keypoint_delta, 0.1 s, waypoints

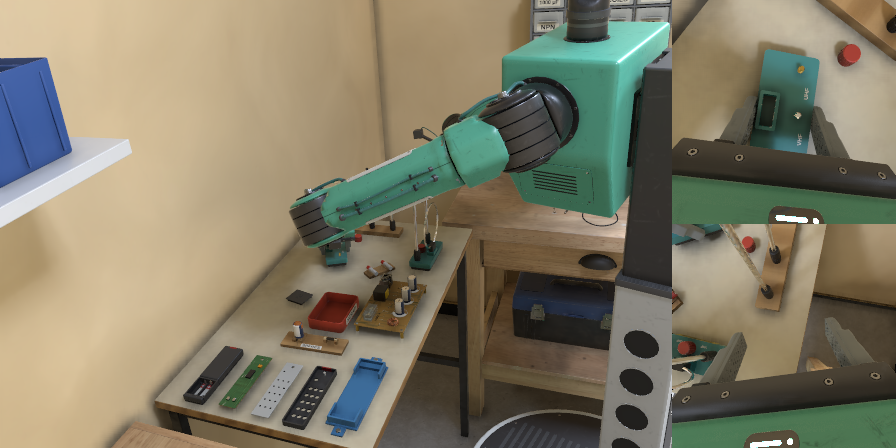R 162 765 1679, -55 84 2, 4 0 100, 88. L -94 857 1548, -4 84 54, 100 1 6, 58. Base. Camera 887, -5 45 89, 99 11 0

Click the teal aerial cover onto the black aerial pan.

R500499500 L499498500491501499511502500 B500500500
